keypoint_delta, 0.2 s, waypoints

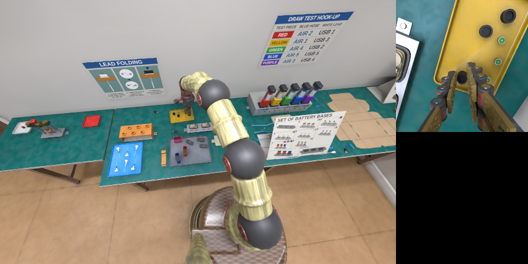R -68 879 684, 0 100 0, -53 0 85, 17. Base. Camera 930, 0 86 51, 100 0 0

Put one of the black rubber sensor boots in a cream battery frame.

R504458480497500504503500497 B500500500
